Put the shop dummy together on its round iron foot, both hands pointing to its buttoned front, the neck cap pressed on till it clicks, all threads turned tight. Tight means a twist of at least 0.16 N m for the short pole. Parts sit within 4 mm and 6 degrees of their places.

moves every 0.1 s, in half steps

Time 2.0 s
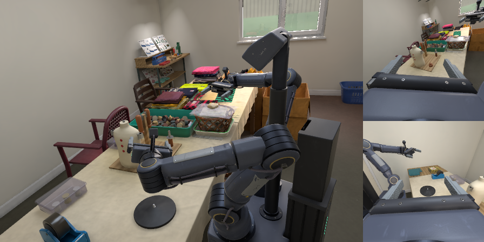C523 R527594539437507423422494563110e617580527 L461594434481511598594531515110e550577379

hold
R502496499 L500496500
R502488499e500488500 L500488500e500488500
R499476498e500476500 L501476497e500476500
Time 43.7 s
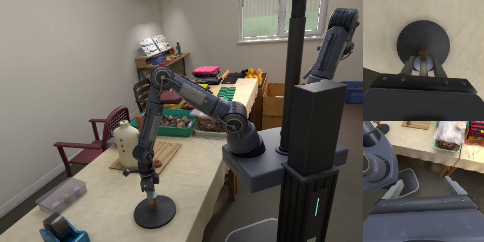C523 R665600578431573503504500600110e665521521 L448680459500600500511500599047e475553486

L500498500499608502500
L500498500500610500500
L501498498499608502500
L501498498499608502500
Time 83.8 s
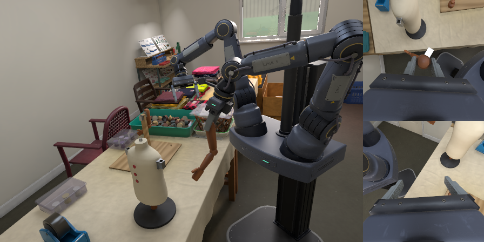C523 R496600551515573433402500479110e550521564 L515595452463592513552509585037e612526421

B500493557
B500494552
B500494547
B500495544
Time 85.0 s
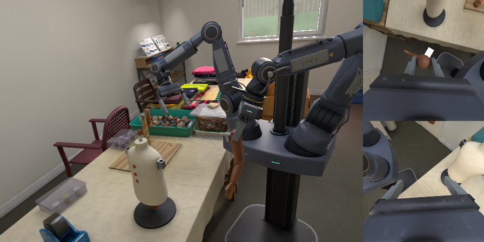C523 R484600517536573441414500448110e533521548 L535595429461592500521509597037e635526431

hold
hold
L499498503
L484504505
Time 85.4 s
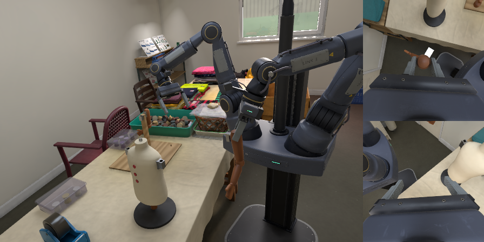C523 R485600516536573441414500448110e533521548 L535595429461592500521509597037e635526431

L463512508
L437518511
L420522514e415510496
L411526517501498502500e403506517
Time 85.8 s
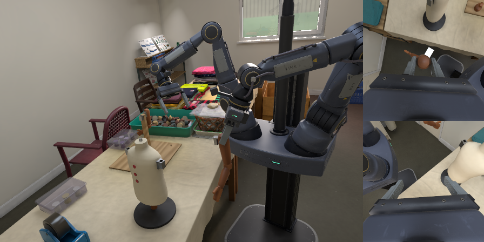C523 R485600516536573441414500448110e533521548 L522600431461592500521509597037e621528428

L406526517499498503500e401506529
L410526515498498501500e404512535
L408526516e403516540
L411526514499498503500e408522544
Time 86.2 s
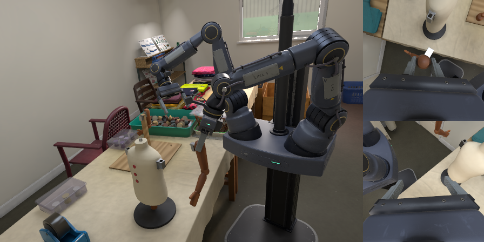C523 R484600517536573441414500448110e533521548 L504605435462592500520509598037e600531435

L410526515e408528549
L420524514e417534541
L429522513
L449518508
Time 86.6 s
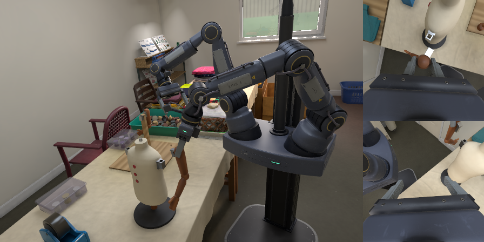C523 R484600517536573441414500448110e533521548 L483612438461592499519509598037e582538443

L467512507
L488504503
L498500501
hold
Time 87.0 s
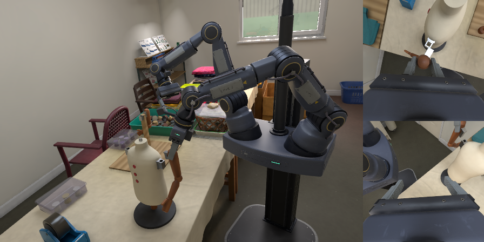C523 R484600517536573441414500448110e533521548 L479614439461592499519509598037e578541444

hold
hold
hold
hold
L503496498
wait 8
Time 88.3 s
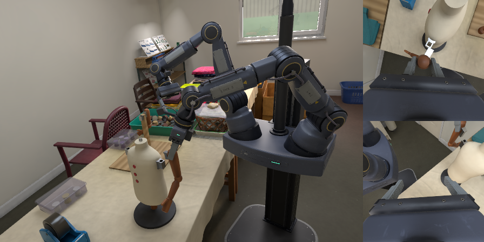C523 R484600517536573441414500448110e533521548 L479614439461592499519509598037e578541444

L489500504
L475502505498498501500
L472502507
L478502506
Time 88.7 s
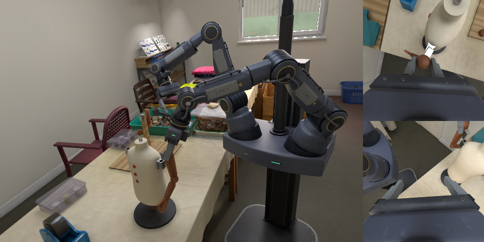C523 R484600517536573441414500448110e533521548 L474615440461592498518510598037e574544445

L490504503
L498506501
L502506499
L504508500
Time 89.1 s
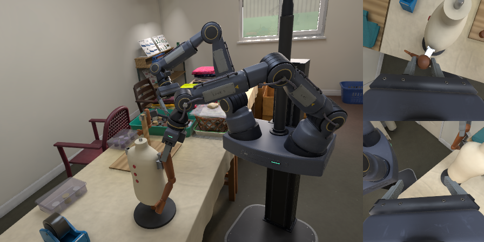C523 R484600517536573441414500448110e533521548 L472617440460592498518510598037e572546446

L503508501499500503500
L503508501503500505500
L503510501507500508500
L504510500508500509500
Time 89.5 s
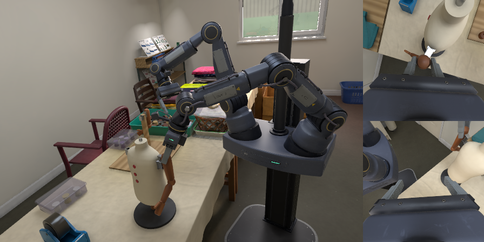C523 R484600517536572441414500448110e533521548 L472619440457590500518508598037e573546444

L504506500504500507500
hold
hold
L503504501502500503500
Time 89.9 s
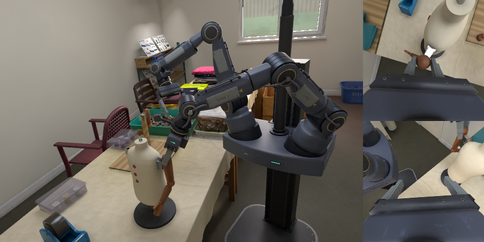C523 R484600517536572441415500448110e533521548 L472620440455589502518507598037e574545443

L503512501503500505500
L504514500505500504500e499502498
L503512501505500504525e498500501
L503508501
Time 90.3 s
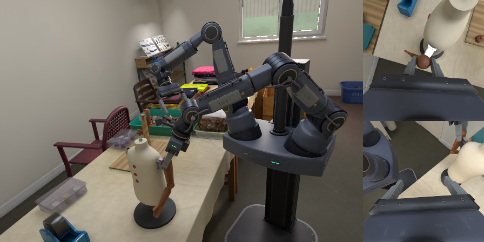C523 R484600517536573441414500448110e533521548 L472623440452588505518504598037e574545442

hold
hold
hold
hold
R502498503500502500460 L504494500
